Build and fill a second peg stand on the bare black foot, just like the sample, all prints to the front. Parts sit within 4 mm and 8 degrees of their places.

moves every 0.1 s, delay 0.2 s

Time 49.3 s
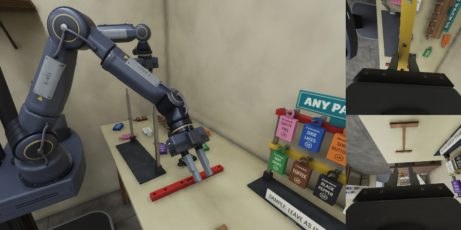C522 R516584345538571441585499553029e434491377 L464549461500600500584500554025e384491461

L487502481
L491506487
L493510491
L496512496
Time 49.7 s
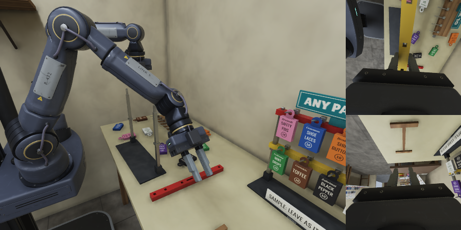C522 R516584345538571441585499553029e434492377 L458551451499600500584500554025e380488459

L497513499
L499512500
L499512501
L498512501
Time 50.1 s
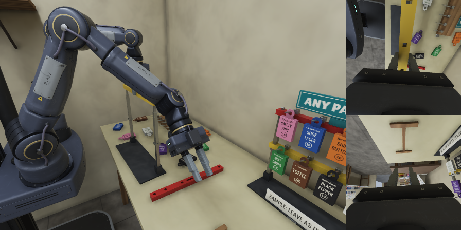C522 R517584345538571441585499553029e434492377 L457556450499600500584500554025e380488458

L498512500
L498512500
L499511500
L499507501
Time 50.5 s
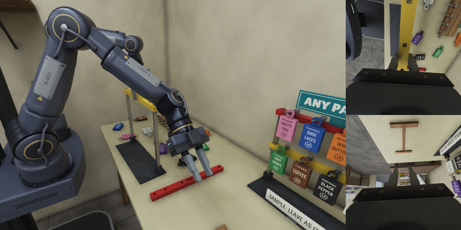C522 R516584345538571441585499553029e434492377 L457562450499600500584500554025e381488458

hold
hold
hold
L498510500
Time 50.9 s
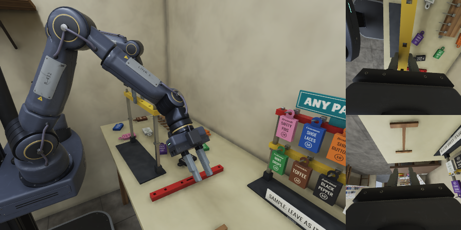C522 R516584345538571441585499553029e434492377 L457564450499600500584500554025e381489458

L498522500
L498530500
L498530500501500499500
L498531500
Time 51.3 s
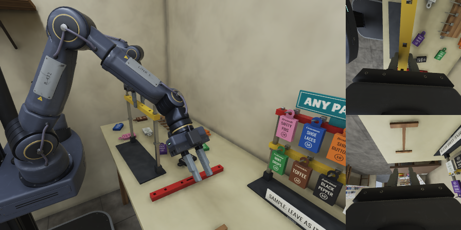C522 R517584345538571441585499553029e434492377 L457575450499600500584500554025e383490458

L498531500
L498531500
L498530500
L498524500
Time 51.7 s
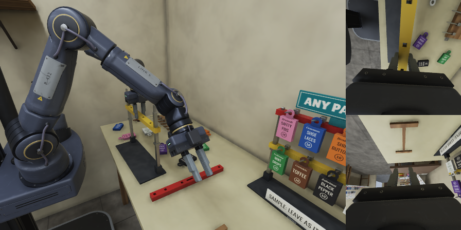C522 R517584345538571441585499553029e434492377 L457589450500600501585499553025e387492456

L498518500
L498512500
L499508500
L499504500
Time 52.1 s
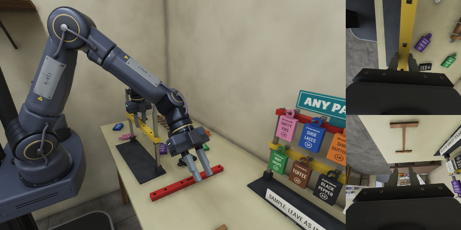C522 R517584345538571441585499553029e434492377 L457596449500600501585499553025e391495456

hold
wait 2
L499500501500500500515
hold
hold
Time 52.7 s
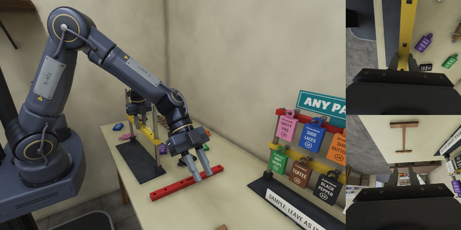C522 R516584345538571441585499553029e434492377 L457597449500600501585499553025e391495456

L498499500
hold
hold
hold
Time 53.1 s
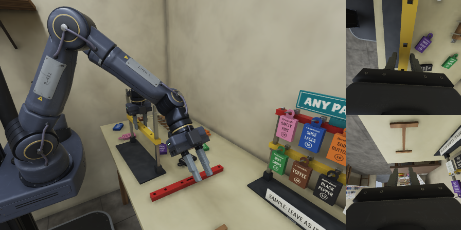C522 R517584345538571441585500553029e434492377 L457597449500600501585499553040e391495456

hold
L499486501
L499473502501501500500
L501466509503507500500
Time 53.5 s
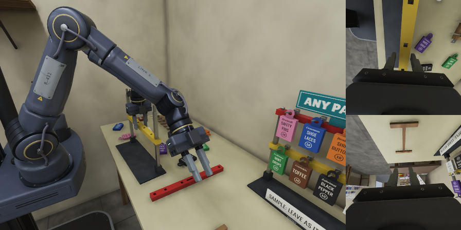C522 R517584345538571441585500553029e434492377 L457593450500600501585499553040e390494456

L504468519505512500494
L507479533506515500500
L509493543506516499500
L510503549507517499500
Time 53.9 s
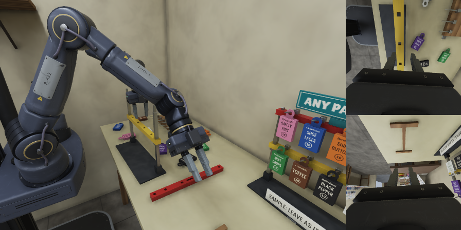C522 R516584345538571441585499553029e434492377 L460583460501600508593496537040e387492459

L509507550507517499500
L507509548507516499500
L507510550507517498500
L506511549507517498500
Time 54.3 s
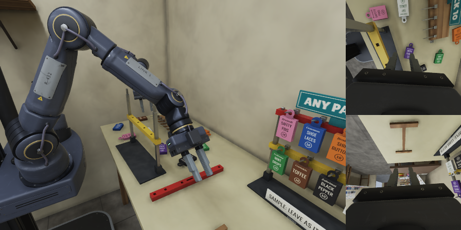C522 R517584345538571441585499553029e434492377 L464586481506598517599492511034e389494466

L504511548507517498500
L503511548507517498500
L503511549507517498500
L502512550507517498500
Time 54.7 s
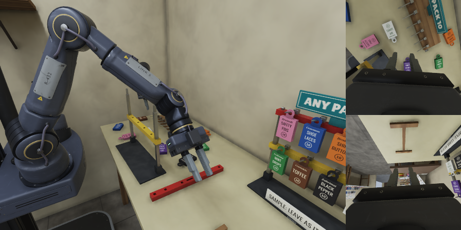C522 R516584345538571441585499553029e434491377 L467591500513596523599490488034e391497475

L501511548507516498500
L500511547507516498500
L499511547507517498500
L498511547507517497500
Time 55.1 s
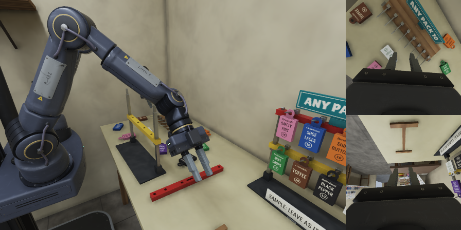C522 R516584345538571441585499553029e434491377 L468597524523593529591490459034e391500485

L498512548507517497500
L497513546507516497500
L496514545507516497500
L496515543507517497500
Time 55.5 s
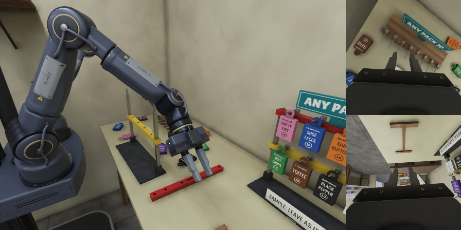C522 R516584345538571441585499553029e434491377 L468602542533589531579492439034e389506498

L496518541507517497500
L496522538507516497500
L497526533507515497500
L499525523506513497500
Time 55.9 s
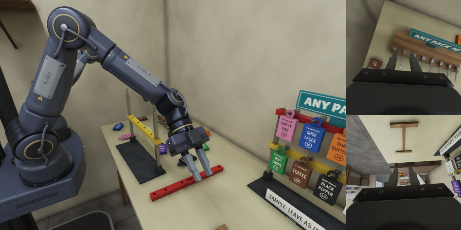C522 R516584345538571441585499553029e434491377 L467610560545584530561496421034e384515513

L501521512505510497500
L501512504503506498500
hold
hold
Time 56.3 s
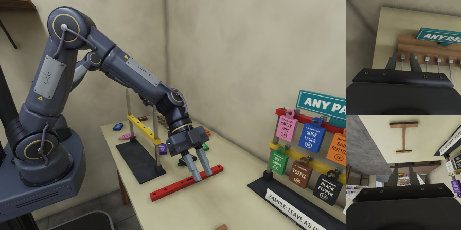C522 R516584345538571441585499553029e434491377 L468620567552580528548500412034e381525522

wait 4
L500499499
hold
hold
hold
L501511499
L502522500
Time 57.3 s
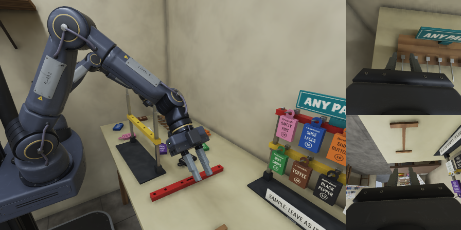C522 R516584345538571441585499553029e434491377 L468619567552580528548500412034e381525522

L503527501
L503522502
L501513500
hold
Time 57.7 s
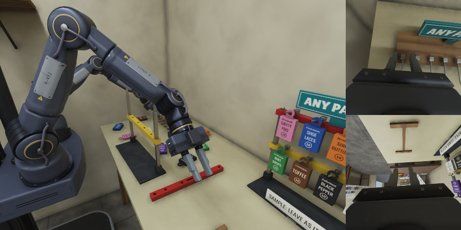C522 R516584345538571441585500553029e434491377 L469630568552581528548500412034e385532523

hold
L499499499500500500466
hold
hold
hold
